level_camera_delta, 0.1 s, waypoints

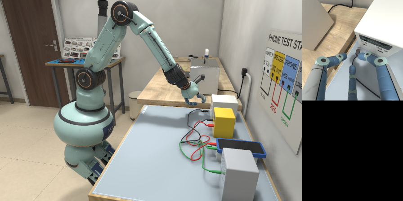R 249 411 997, 57 70 43, -8 57 -82, 33, tips 0 -25 147, 21 12 147, -21 12 146. Base. Camera 489, -1 38 93, 100 2 0

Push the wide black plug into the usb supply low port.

R497499503473491505499i500500500m501500500 B500500500
